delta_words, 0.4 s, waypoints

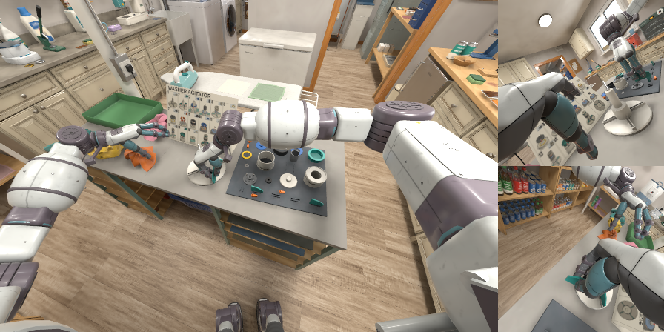R -150 571 403, 10 99 -2, -99 10 11, 0, tips 21 48 153, 34 67 154, 9 68 154. L -413 528 528, 52 80 28, -70 59 -39, 119, tips 21 14 152, 30 -130 154, 6 -130 154. Base. Head -6 52. Camera 702, 0 79 61, 100 0 0

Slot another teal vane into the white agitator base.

R left 82 down 16 away 41 tipnear 1 cw 30 tipright 2 open 1t503522492i497489496m499490495 L right 0t500500500i500500500m500500500 B500500500
